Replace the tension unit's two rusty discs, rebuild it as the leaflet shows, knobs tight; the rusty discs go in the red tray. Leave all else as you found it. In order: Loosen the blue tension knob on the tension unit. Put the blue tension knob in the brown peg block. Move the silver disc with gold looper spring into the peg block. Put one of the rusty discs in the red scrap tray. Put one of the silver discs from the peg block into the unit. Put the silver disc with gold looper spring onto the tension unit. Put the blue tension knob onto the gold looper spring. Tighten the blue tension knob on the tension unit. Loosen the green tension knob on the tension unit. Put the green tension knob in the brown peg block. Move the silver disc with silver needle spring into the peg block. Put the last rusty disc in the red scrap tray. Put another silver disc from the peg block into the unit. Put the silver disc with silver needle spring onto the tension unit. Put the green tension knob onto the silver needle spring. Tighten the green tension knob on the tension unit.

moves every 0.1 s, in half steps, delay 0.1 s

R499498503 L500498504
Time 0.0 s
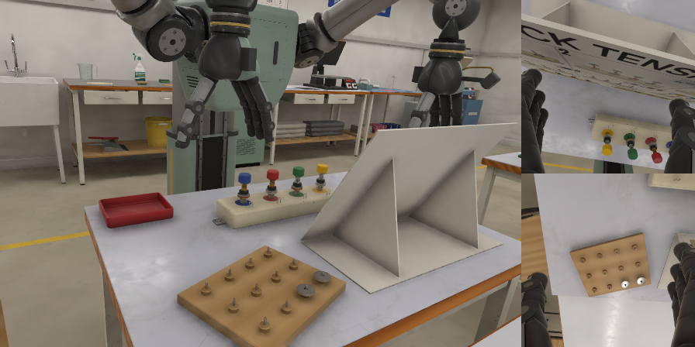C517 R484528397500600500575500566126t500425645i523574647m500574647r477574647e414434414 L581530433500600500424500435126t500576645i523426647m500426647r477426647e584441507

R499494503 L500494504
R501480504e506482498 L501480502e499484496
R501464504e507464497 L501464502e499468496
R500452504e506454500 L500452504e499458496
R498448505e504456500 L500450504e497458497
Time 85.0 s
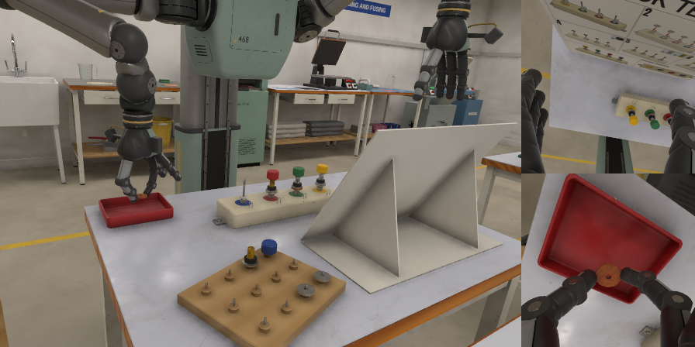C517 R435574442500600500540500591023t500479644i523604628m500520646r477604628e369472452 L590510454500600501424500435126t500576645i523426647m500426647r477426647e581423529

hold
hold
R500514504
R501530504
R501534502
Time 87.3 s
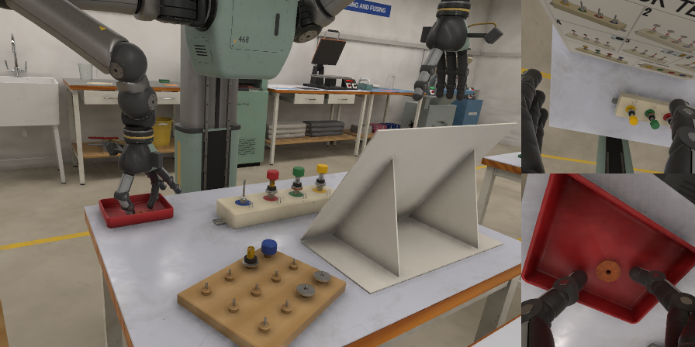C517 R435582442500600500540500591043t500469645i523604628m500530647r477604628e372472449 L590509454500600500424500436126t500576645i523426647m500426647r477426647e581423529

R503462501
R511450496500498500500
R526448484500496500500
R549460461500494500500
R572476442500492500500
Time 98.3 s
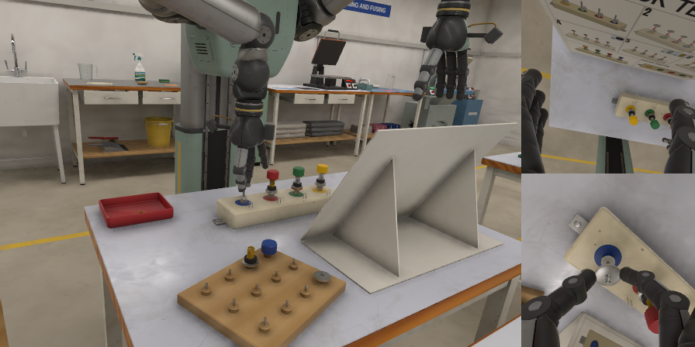C517 R491565447500600500521500598024t500478645i523604628m500519647r477604628e432462418 L590509454500600500424500436126t500576645i523426647m500426647r477426647e582422529

R499524503
R500514504
R501504502
hold
hold
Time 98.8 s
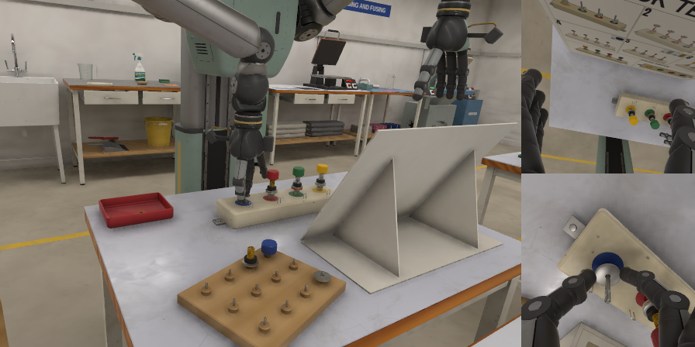C517 R491571447500600500521500598024t500478645i523604628m500519647r477604628e433465418 L590509454500600500424500436126t500576645i523426647m500426647r477426647e582422529

Rt500490500m500511500
Rt500483500
Rt500479499m500511499
Rt500493500m500507500
Rt500502500m500502500
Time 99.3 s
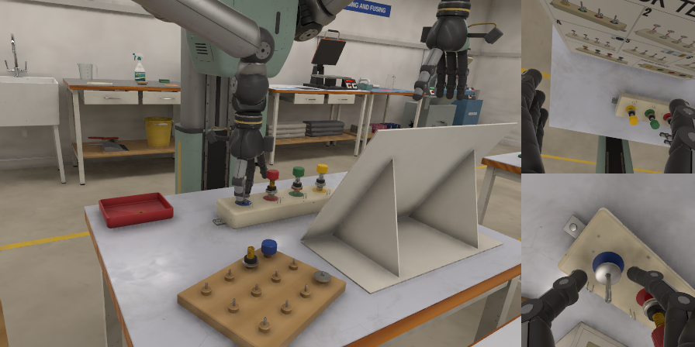C517 R491571447500600500521500598046t500465645i523604628m500529646r477604628e433465418 L590509454500600500424500436126t500576645i523426647m500426647r477426647e582422529

Rt500507501m500499501
Rm500498500
Rt500503500
hold
hold
R500482504
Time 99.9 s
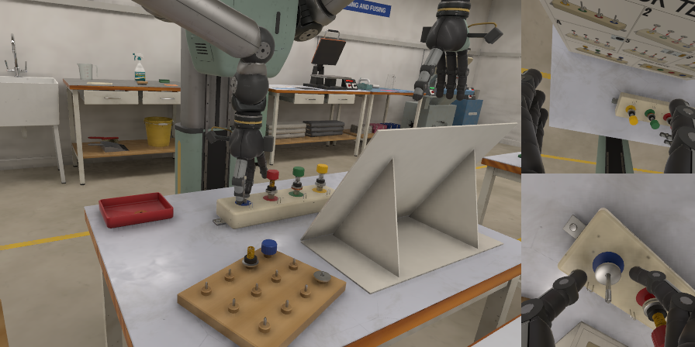C517 R491571447500600500521500598044t500468645i523604628m500530647r477604628e433465418 L590509454500600500424500436126t500576645i523426647m500426647r477426647e582422529

R500462504e498472501
R501450502e499468503
R501448502
R500446496
R501450485501496502500
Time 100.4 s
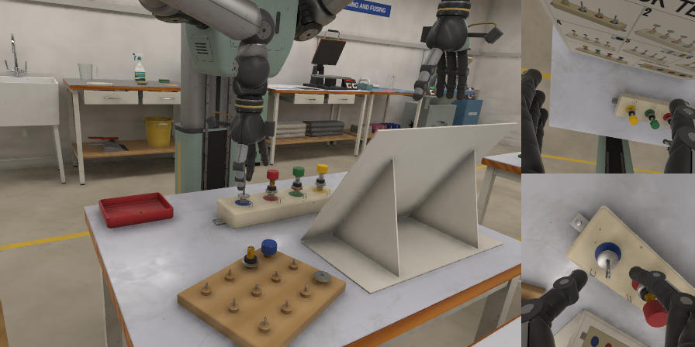C517 R491561447500600499521500598044t500469645i523604628m500530647r477604628e431459418 L590509454500600500424500436126t500576645i523426647m500426647r477426647e582422529

R505468451501492502500
R509488419500492500500
R511504401500490500500
R509512398500488500500e500502500
R510516399498488501500e510500498
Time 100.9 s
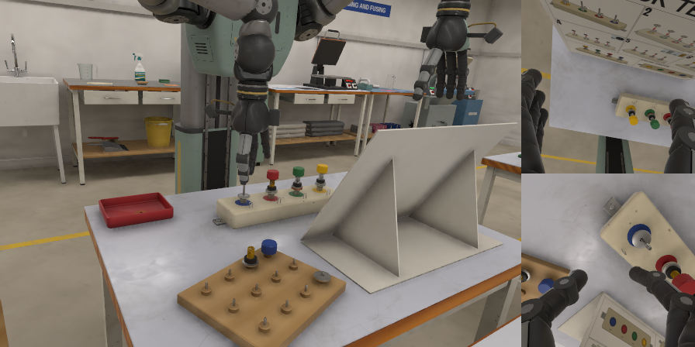C517 R493555430500600500515500599044t500469645i523604628m500530647r477604628e426457419 L590509454500600500424500436126t500576645i523426647m500426647r477426647e582422529

R510516399497490499500e516500498
R510516399497490499500
R510516399497488499500
R507524409498488501500
R508530422498490501500
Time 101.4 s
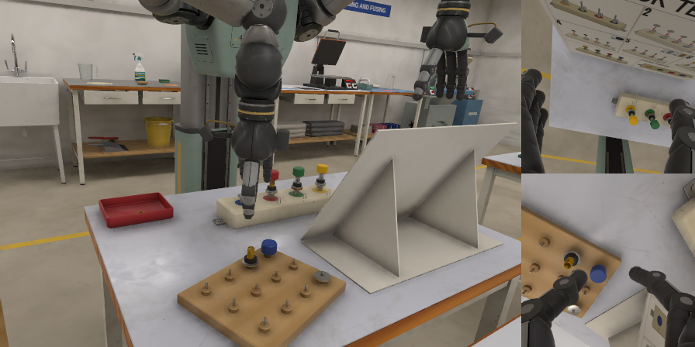C517 R496560402500600500504500600044t500469645i523604628m500530647r477604628e431457419 L590509454500600500424500436126t500576645i523426647m500426647r477426647e582423529

R506530448497494499500
R502526478497496499500
R500516496
hold
hold
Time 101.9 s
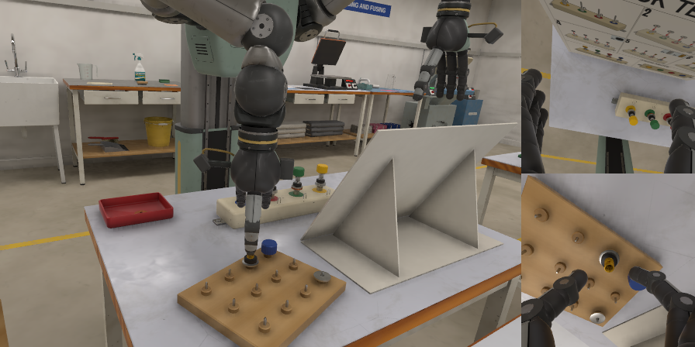C517 R497568389500600500498500600044t500469645i523604628m500530647r477604628e437461418 L590509454500600500424500436126t500576645i523426647m500426647r477426647e582422529

hold
R501512502
R503528503
R501536504
R501534504
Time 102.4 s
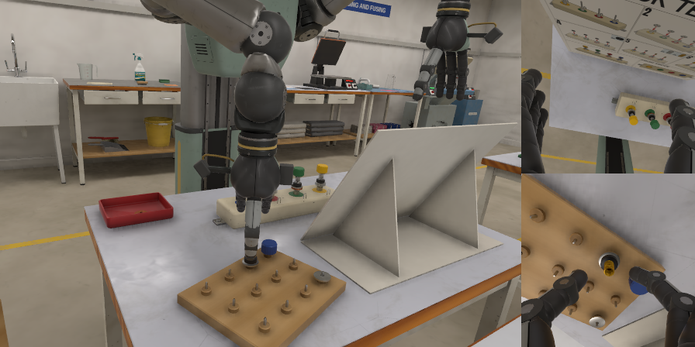C517 R497571389500600500498500600044t500469645i523604628m500530647r477604628e438463418 L590509454500600500424500436126t500576645i523426647m500426647r477426647e582423529

R501528504
R500520504
R499510503
hold
hold
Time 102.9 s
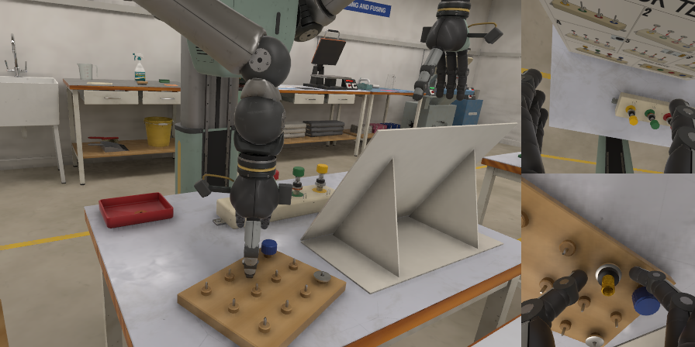C517 R497578389500600500498500600044t500469645i523604628m500530647r477604628e440467418 L590509454500600500424500436126t500576645i523426647m500426647r477426647e582423529

hold
Rt500510500m500490500
hold
hold
hold
hold
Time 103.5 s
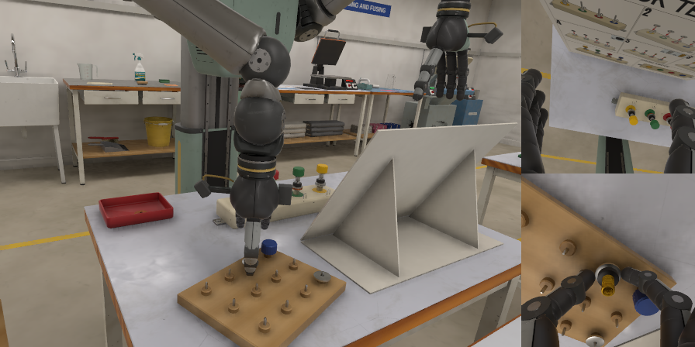C517 R497578389500600500498500600026t500477645i523604628m500521647r477604628e440467418 L590509454500600500424500436126t500576645i523426647m500426647r477426647e582423529

Rt500502500m500497500
Rm500496500
Rt500503500m500495500
Rm500494499
Rt500504500m500494498
Rt500504499m500494497
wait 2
R499494503
R500488504
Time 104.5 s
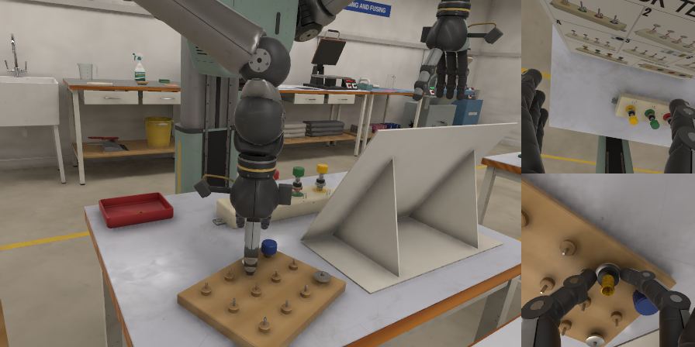C517 R497578389500600500498500600024t500479645i523604628m500520646r477604628e440467418 L590509454500600500424500436126t500576645i523426647m500426647r477426647e582423529

R501480504
R501476502
R499484503
R500492504
hold
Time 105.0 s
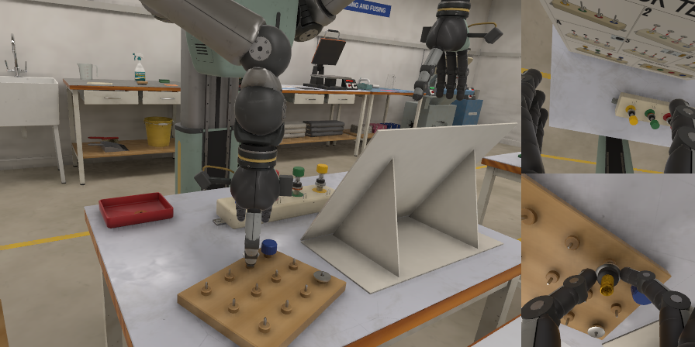C517 R497574389500600499498501600023t500479646i523604628m500520646r477604628e439465418 L590509454500600500424500436126t500576645i523426647m500426647r477426647e582423529

hold
R500480511500502500500
R498462522500504500500e489478500
R494454552500508500500e479472502
R489456582501510502500
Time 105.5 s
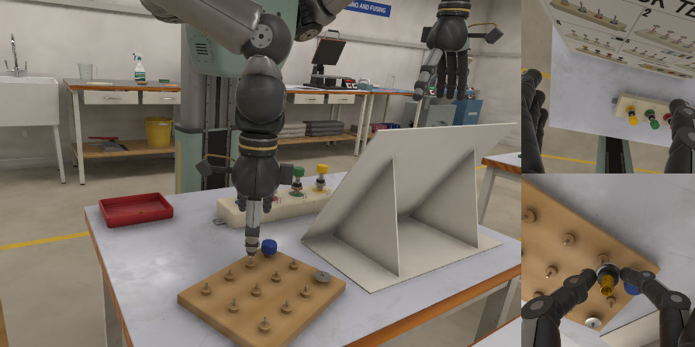C517 R497569392500600499501501600023t500479646i523604628m500520646r477604628e437463418 L590509454500600501424501436126t500576645i523426647m500426647r477426647e582422529

R489462599500510500500
R489466605500510500500
R488468608501512502500
R489470609503512501500
R490472607503510501500e498488501
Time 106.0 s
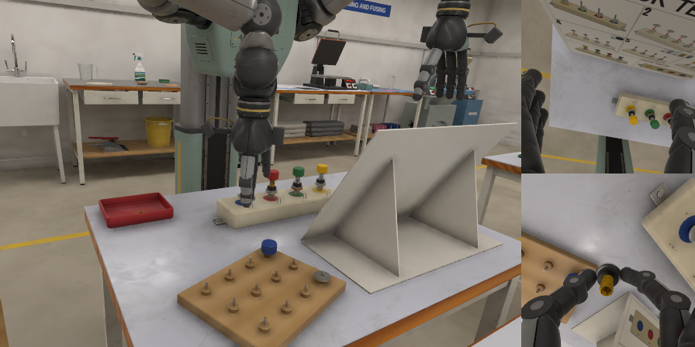C517 R494560419500600499511501599023t500479646i523604628m500520646r477604628e427459419 L590509454500600501424500436126t500576645i523426647m500426647r477426647e582422529

R490472607500512500500e509486501
R489482599500512500500e517492500
R489496588503508501500
R495512558503506501500
R498524529
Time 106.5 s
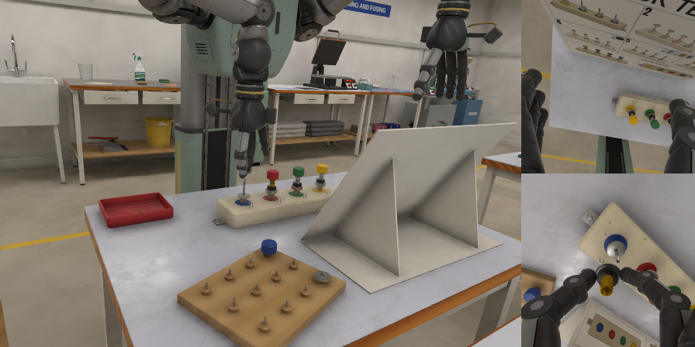C517 R491555443500600499520501598023t500479646i523604628m500520646r477604628e429457419 L590509454500600500424500436126t500576645i523426647m500426647r477426647e582423529

R499518509
hold
hold
hold
R501502504
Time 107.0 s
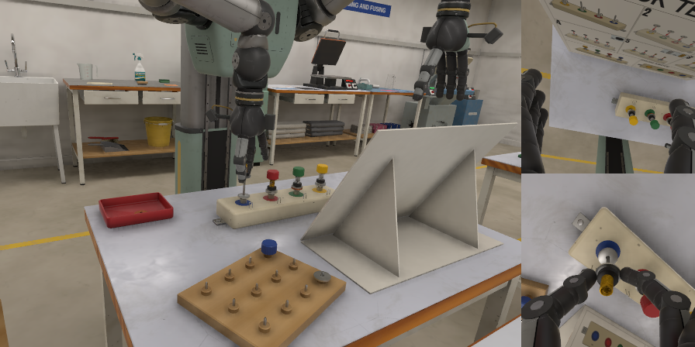C517 R491559447500600500521500598023t500479646i523604628m500520646r477604628e431459418 L590509454500600500424500436126t500576645i523426647m500426647r477426647e582423529

R501506504
R501508502
R501506502
R499502503
hold
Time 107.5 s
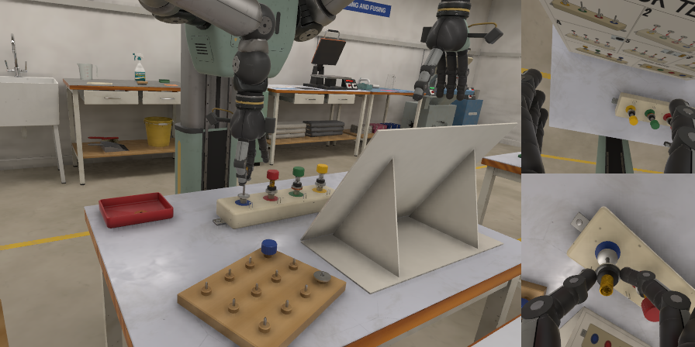C517 R491561447500600500521500598023t500479646i523604628m500520646r477604628e431460418 L590509454500600500424500436126t500576645i523426647m500426647r477426647e582423529

hold
hold
R501504502
R501510502
R500514504
R500514504
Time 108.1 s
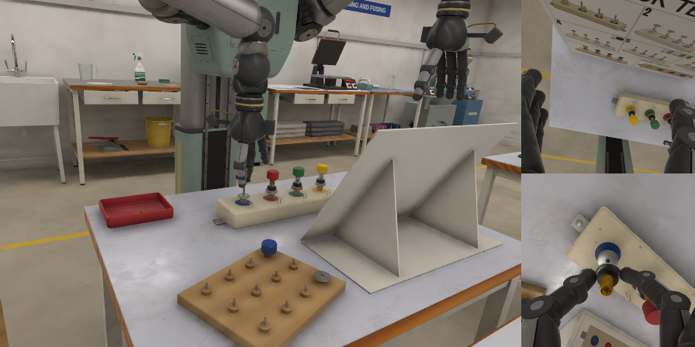C517 R491562447500600500521500598023t500479646i523604628m500520646r477604628e431461418 L590509454500600500424500436126t500576645i523426647m500426647r477426647e582423529

R501518502
R499522503
R499524503
R501520502
R499512503
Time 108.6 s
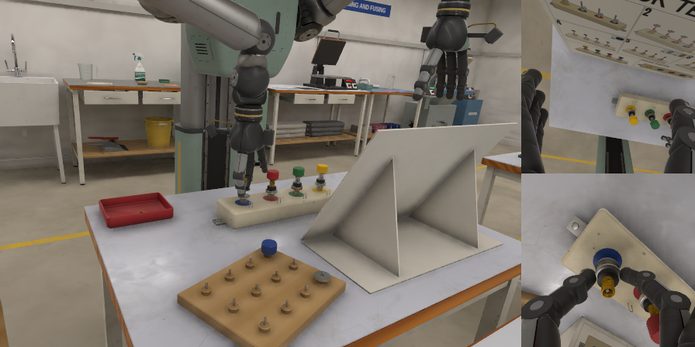C517 R491568447500600500521500598023t500479645i523604628m500520646r477604628e432464418 L590509454500600500424500436126t500576645i523426647m500426647r477426647e582423529

hold
hold
hold
Rt500482499m500512500
Rt500481498m500511499
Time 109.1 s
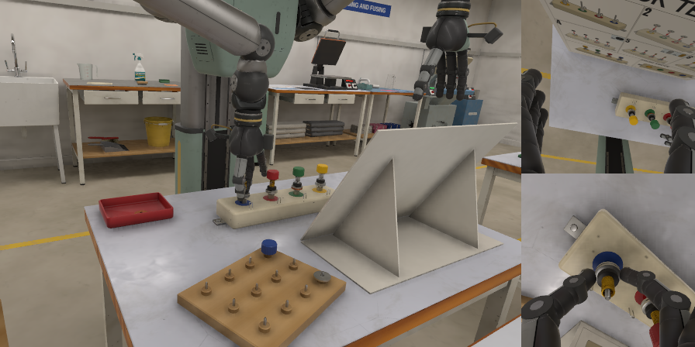C517 R491570447500600500521500598024t500478645i523604628m500520646r477604628e433465418 L590509454500600500424500436126t500576645i523426647m500426647r477426647e582422529

Rt500481498m500511499
Rt500495499m500506500
Rt500504501m500501501
Rt500507501m500499501
Rt500506501
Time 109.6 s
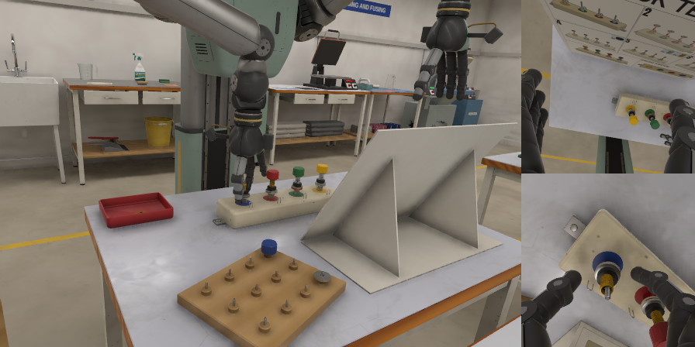C517 R491570447500600500521500598052t500462644i523604628m500531646r477604628e433465418 L590509454500600500424500436126t500576645i523426647m500426647r477426647e582422529

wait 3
Rt500501500
hold
R501496502
R501480502
R501462504
R500452504e499470503
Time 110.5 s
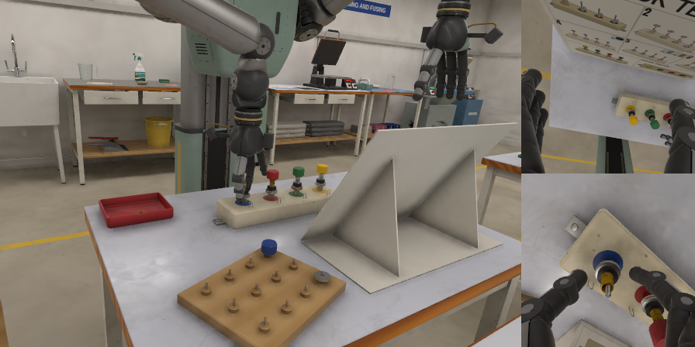C517 R491568447500600500521500598044t500469645i523604628m500530646r477604628e432464418 L590509454500600500424500436126t500576645i523426647m500426647r477426647e582423529

R499450503e497466503
R501452497500490500500
R505458490500478500500
R508472476500468500500
R510488464498464501500
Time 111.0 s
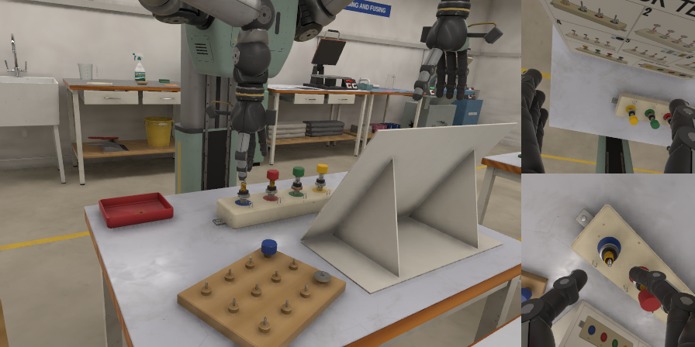C517 R492556445500600500513500599044t500469645i523604628m500530646r477604628e430457419 L590509454500600500424500436126t500576645i523426647m500426647r477426647e582423529

R513500461498464501500
R513504461500464500500
R513506461500462500500
R511508461498462501500
R511510463498464501500
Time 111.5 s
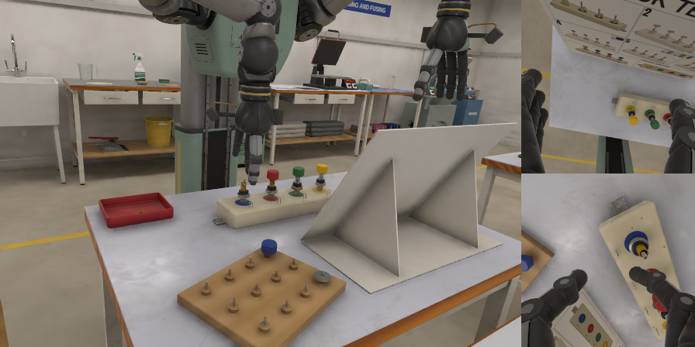C517 R495555434500600500478500598044t500469645i523604628m500530646r477604628e429456419 L590509454500600501424500436126t500576645i523426647m500426647r477426647e582423529

R511510463500464500500e510496498
R513508463499464498500
R513508461497464499500
R511508463498464501500
R511508463500462500500
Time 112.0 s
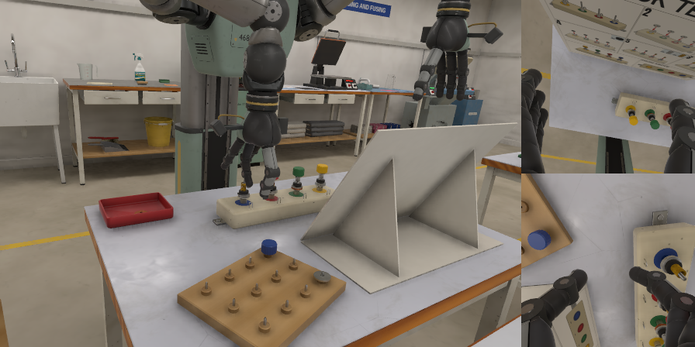C517 R498559423500600500446500584044t500469645i523604628m500530646r477604628e432456419 L590509454500600500424500436126t500576645i523426647m500426647r477426647e582422529

R511508461500462500500
R511510461499464498500
R511510463499464498500
R511508463498464501500
R511510463498464501500
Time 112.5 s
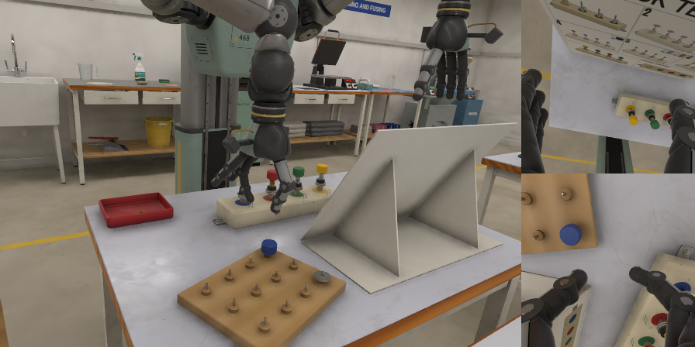C517 R501562412500600500420500560044t500469645i523604628m500530646r477604628e435457418 L590509454500600500424500436126t500576645i523426647m500426647r477426647e582422529

R511514463497464499500e530496501
R510518466499462498500e530498501
R510520470500464500500e528506500
R507524478498468501500
R504526488498472501500
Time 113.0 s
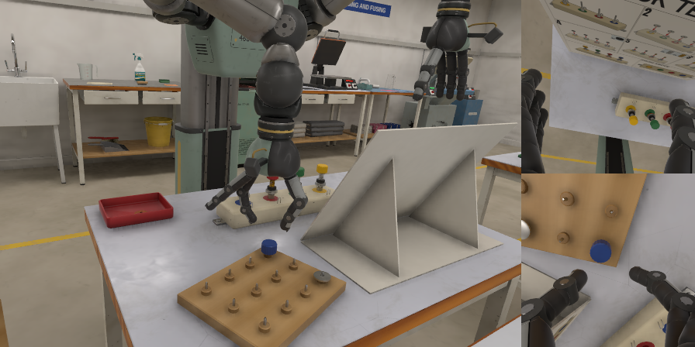C517 R504566401500600500404500529044t500469645i523604628m500530646r477604628e442456418 L590509454500600500424500436126t500576645i523426647m500426647r477426647e582423529

R503514497499484498500
hold
hold
hold
R500512500
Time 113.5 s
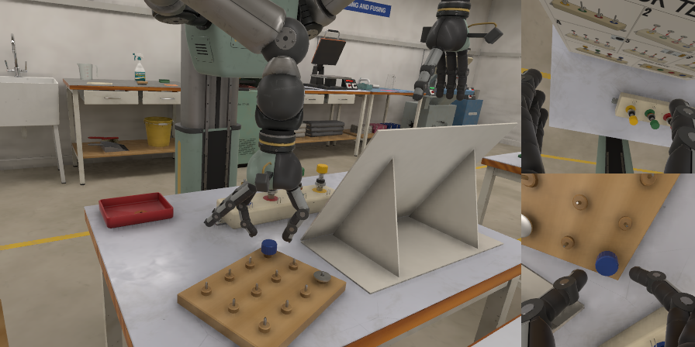C517 R505570399500600500401500516044t500469645i523604628m500530646r477604628e444458418 L590509454500600500424500436126t500576645i523426647m500426647r477426647e582423529

R502524499
R502528499
R500520500e511524500
R499512503e506518500
Re504510500
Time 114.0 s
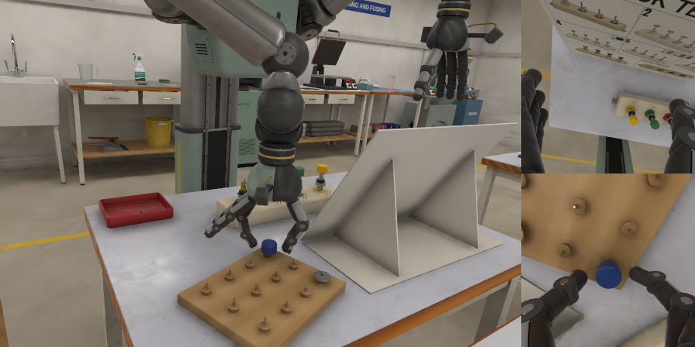C517 R505576399500600500401500516044t500469645i523604628m500530646r477604628e446462418 L590509454500600501424500436126t500576645i523426647m500426647r477426647e582422529

hold
hold
hold
hold
Rt500512500m500489501
hold
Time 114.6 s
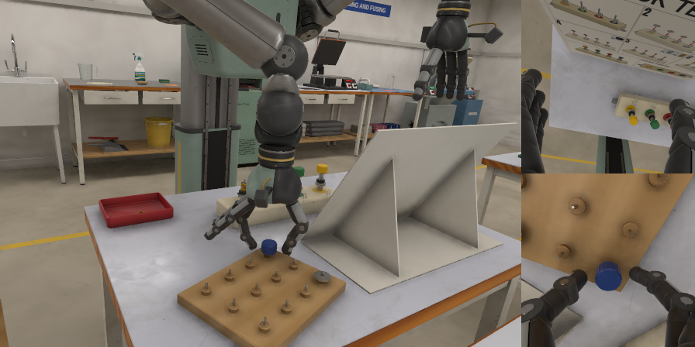C517 R505576399500600500401500516044t500469645i523604628m500530646r477604628e445463418 L590509454500600500424500436126t500576645i523426647m500426647r477426647e581423529

Rm500490500
hold
Rt500504500m500495499
Rt500505499m500493498
Rt500507498m500490497
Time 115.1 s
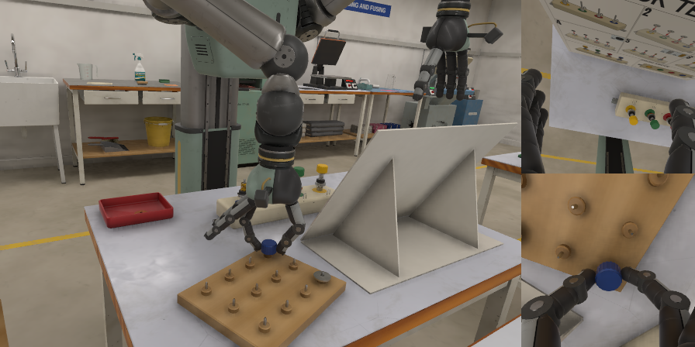C517 R505576399500600500401500516025t500479646i523604628m500521647r477604628e445463418 L590509454500600500424500436126t500576645i523426647m500426647r477426647e581423529

Rt500508497m500488496
Rm500486496
Rt500509496m500485495
hold
hold
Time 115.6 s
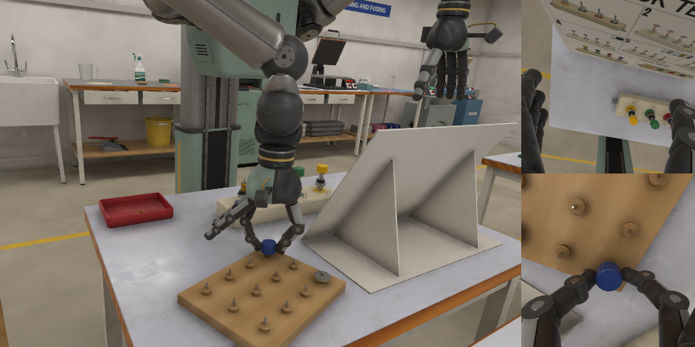C517 R505576399500600500401500516022t500480645i523604628m500520647r477604628e445463418 L590509454500600500424500436126t500576645i523426647m500426647r477426647e581423529

R500478504
R500460504500496500500
R497454510500484500500
R496456517498472501500
R494462528498466501500
